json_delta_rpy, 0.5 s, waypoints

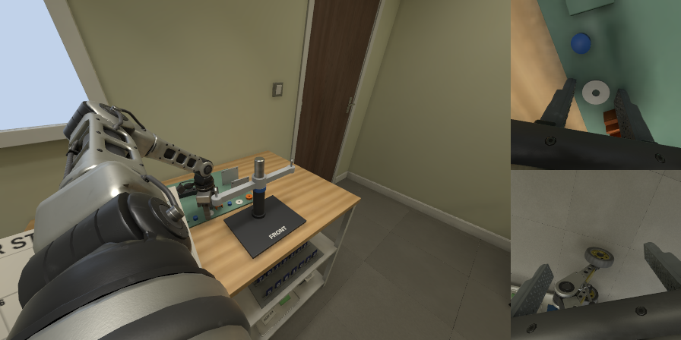R 100 -500 791, 0 0 -100, -87 -50 0, 110. L 234 605 800, -1 0 -100, 51 86 0, 47. Base. Head 55 30. Camera 92 74 1293, 50 71 -50, 82 -57 0

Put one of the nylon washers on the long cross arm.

{"right": {"position": {"x": 0.2, "y": 0.3, "z": 0.2}}, "left": {"position": {"x": 0.0, "y": 0.0, "z": -1.0}, "rotation": {"roll": -0.1, "pitch": 0.0, "yaw": 0.0}, "grip": 0.00}}
